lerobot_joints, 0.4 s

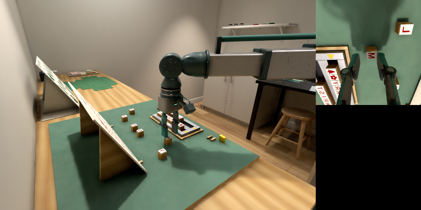R joints 40 88 117 120 0 -88 -130, 587 -445 64, 0 0 -100, 100 1 0, 32. Torso joints 641. Base. Camera 899 -44 370, -51 -77 -38, -83 55 -1
{"j1.pos": 39.6, "j2.pos": 88.4, "j3.pos": 117.4, "j4.pos": 120.1, "j5.pos": -0.3, "j6.pos": -88.4, "j7.pos": -129.9, "grip.pos": 33, "t1.pos": 641.3, "forward.pos": 0.0, "left.pos": 0.0, "turn_left.pos": 0.0}

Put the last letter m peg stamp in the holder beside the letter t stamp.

{"j1.pos": 39.1, "j2.pos": 87.9, "j3.pos": 118.4, "j4.pos": 121.1, "j5.pos": -0.1, "j6.pos": -87.9, "j7.pos": -129.5, "grip.pos": 33, "t1.pos": 641.3, "forward.pos": 0.0, "left.pos": -0.2, "turn_left.pos": 0.0}
